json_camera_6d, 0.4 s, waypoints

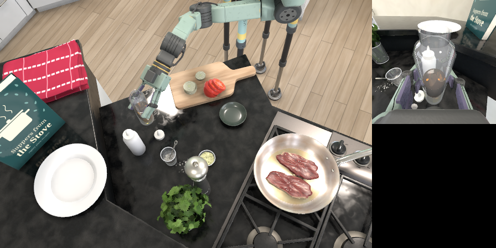R -160 -52 1055, -47 87 11, -82 -48 31, 53. Camera 1980, -11 -43 -90
{"arm": {"position": [-0.160, -0.052, 1.055], "rotation": [-0.326, -0.062, -0.943, -0.819, -0.481, 0.314], "gripper": 0.053}}

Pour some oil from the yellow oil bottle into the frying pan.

{"arm": {"position": [-0.083, -0.055, 1.025], "rotation": [-0.236, -0.018, -0.972, -0.849, -0.483, 0.215], "gripper": 0.051}}
